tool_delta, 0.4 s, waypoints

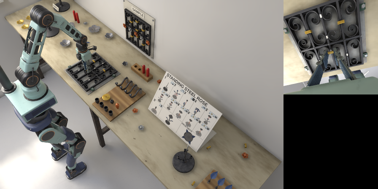R -397 1411 1303, -1 100 0, 67 0 -74, 22. Base. Camera 1468, 0 80 60, 100 0 0

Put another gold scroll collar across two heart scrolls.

R500501511500500502478 B500500500
